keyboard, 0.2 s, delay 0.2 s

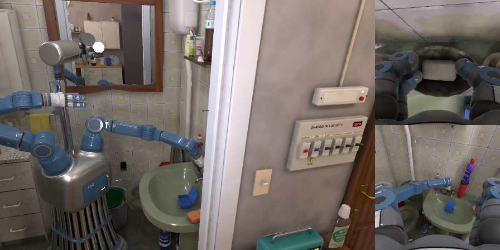R -500 330 1122, 83 7 56, 56 -4 -83, 115, tips 0 -72 116, 15 70 117, -15 70 117. L 141 843 1391, 47 84 29, 36 12 -93, 47, tips 0 35 115, 15 -34 117, -15 -34 117. Camera 1701, 1 37 93, 100 -4 0

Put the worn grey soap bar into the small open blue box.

L> d1 f4
